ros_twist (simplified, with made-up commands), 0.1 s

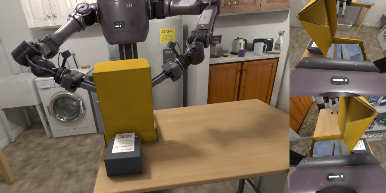R 531 -142 253, 4 88 -48, 100 -4 0, 21. L 532 80 251, 1 -88 -48, -100 -1 0, 20. Base. Camera 1169 -1 436, -93 7 -35, 10 99 -8

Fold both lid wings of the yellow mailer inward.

right_twist: {linear: {x: 0.048, y: -0.007, z: 0.000}, angular: {x: 0.01, y: 0.01, z: 0.09}}
right_gripper: {position: 0.018}
left_twist: {linear: {x: 0.047, y: 0.002, z: 0.004}, angular: {x: -0.01, y: 0.00, z: -0.07}}
left_gripper: {position: 0.018}
cmd_vel: {linear: {x: 0.000, y: 0.000}, angular: {z: 0.00}}
